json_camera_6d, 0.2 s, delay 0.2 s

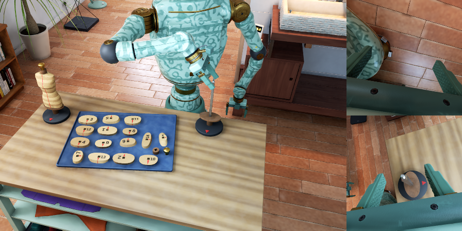R 168 -143 1342, 62 70 35, -29 62 -73, 70. L 421 -9 2167, 0 76 65, 98 14 -16, 110. Base. Camera 1862, 0 -76 -65
{"right": {"position": [0.168, -0.143, 1.342], "rotation": [0.731, -0.346, -0.588, -0.290, 0.622, -0.727], "gripper": 0.070}, "left": {"position": [0.421, -0.009, 2.167], "rotation": [0.214, -0.635, 0.742, 0.977, 0.141, -0.161], "gripper": 0.110}, "base": [0.000, 0.000, 0.000]}

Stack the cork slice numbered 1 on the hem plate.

{"right": {"position": [0.119, -0.165, 1.295], "rotation": [0.610, -0.191, -0.769, -0.602, 0.520, -0.606], "gripper": 0.070}, "left": {"position": [0.421, -0.009, 2.168], "rotation": [0.214, -0.636, 0.742, 0.977, 0.141, -0.161], "gripper": 0.110}, "base": [0.000, 0.000, 0.000]}
